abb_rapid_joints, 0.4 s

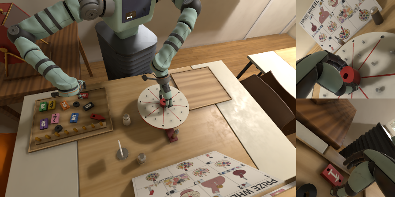R joints -17 76 1 110 138 -120 -93, 203 -447 50, 0 0 -100, -84 55 0, 55, tips 13 5 104, 18 74 105, 3 73 105. L joints 107 3 -108 65 -131 62 -104, 543 -150 103, 1 0 -100, -99 15 -1, 34, tips 13 -16 104, 18 -63 105, 3 -63 105. Torso joints 214. Base. Camera 765 -479 706, -40 39 -83, 62 78 7
T_ROB_R: MoveAbsJ [-16.7,76.3,1.0,110.4,138.2,-120.0,-93.4], vmax, fine, tool0;
T_ROB_R: g_MoveTo 55.5;
T_ROB_R: Set_thumb [12.6,5.3,104.3];
T_ROB_R: Set_index [18.0,73.5,105.4];
T_ROB_R: Set_middle [3.3,73.3,105.4];
T_ROB_L: MoveAbsJ [107.4,3.4,-107.6,64.5,-131.1,62.2,-103.6], vmax, fine, tool0;
T_ROB_L: g_MoveTo 34.0;
T_ROB_L: Set_thumb [12.9,-16.2,104.4];
T_ROB_L: Set_index [17.7,-63.0,105.0];
T_ROB_L: Set_middle [2.6,-62.7,105.3];
Set_torso [214.4];
Set_base [0.0,0.0,0.0];

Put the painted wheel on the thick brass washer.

T_ROB_R: MoveAbsJ [-16.8,76.3,1.1,110.5,138.2,-119.9,-93.4], vmax, fine, tool0;
T_ROB_R: g_MoveTo 55.9;
T_ROB_R: Set_index [18.0,73.1,105.4];
T_ROB_L: MoveAbsJ [104.7,1.6,-109.0,62.1,-132.6,60.6,-102.1], vmax, fine, tool0;
T_ROB_L: g_MoveTo 19.1;
T_ROB_L: Set_thumb [14.4,-44.8,95.3];
T_ROB_L: Set_index [16.7,-44.3,100.1];
T_ROB_L: Set_middle [4.6,-50.7,101.3];
